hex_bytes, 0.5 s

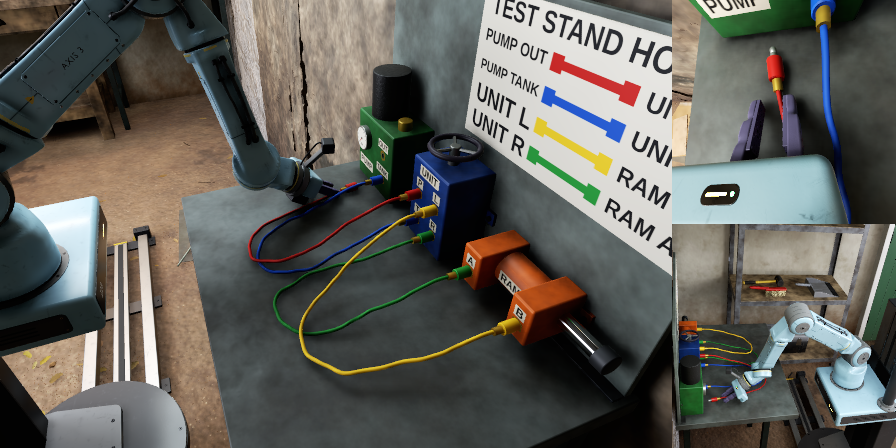R -18 534 816, 72 57 39, 48 -1 -88, 22. Base. Camera 551, -1 60 80, 100 2 0

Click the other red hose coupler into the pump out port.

86F81685880B7DE812B10800800800
